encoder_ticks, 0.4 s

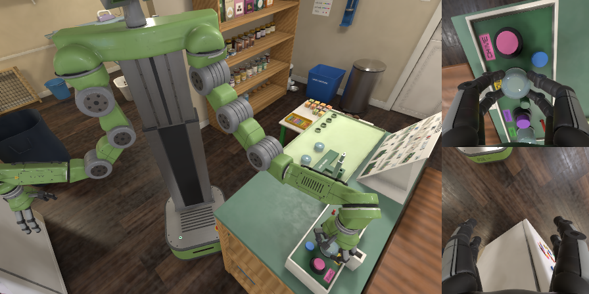R joints 75 -6 45 79 106 164 37, 189 -584 106, 0 0 -100, 100 -10 0, 126, tips 18 -74 147, 18 74 147, -18 74 147, -18 -74 147. L joints 27 49 0 55 134 130 126, 601 459 110, 1 -1 -100, -94 -34 0, 35, tips 19 26 146, 18 -25 146, -18 -25 146, -18 26 146. Torso joints 696. Base. Camera 801 99 853, -72 11 -69, 22 97 -8
2897,1976,2559,2952,3251,3917,2465,126,18,-74,147,18,74,147,-18,74,147,-18,-74,147,2356,2604,2044,2674,3572,3526,3479,35,19,26,146,18,-25,146,-18,-25,146,-18,26,146,696,0,0,2048

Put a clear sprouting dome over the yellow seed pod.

2897,1976,2559,2952,3251,3917,2465,126,18,-74,147,18,74,147,-18,74,147,-18,-74,147,2356,2610,2035,2663,3581,3507,3490,20,19,25,146,18,-22,145,-18,-23,146,-18,23,146,696,0,0,2048
